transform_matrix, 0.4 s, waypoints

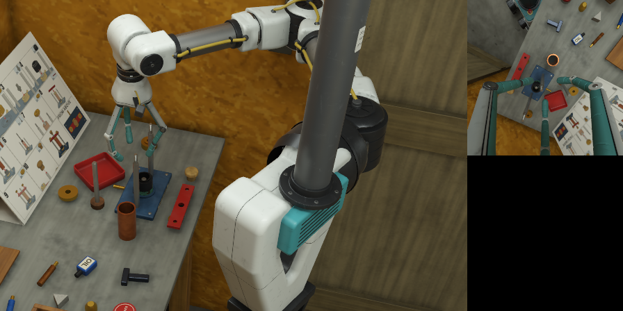R 519 -167 1040, 0 0 -100, 88 48 0, 58, tips 0 -36 199, 31 18 200, -30 18 200. Base. Camera -365 636 2078, 45 -60 -66, -76 -65 8
matrix: -0.477 0.879 0.001 0.519 0.879 0.477 0.004 -0.167 0.003 0.003 -1.000 1.040; gripper: 0.058; thumb: 0.000 -0.036 0.199; index: 0.031 0.018 0.200; middle: -0.030 0.018 0.200
base: 0.000 0.000 0.000

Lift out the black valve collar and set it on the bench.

matrix: -0.485 0.875 -0.001 0.554 0.875 0.485 0.003 -0.229 0.004 0.000 -1.000 0.995
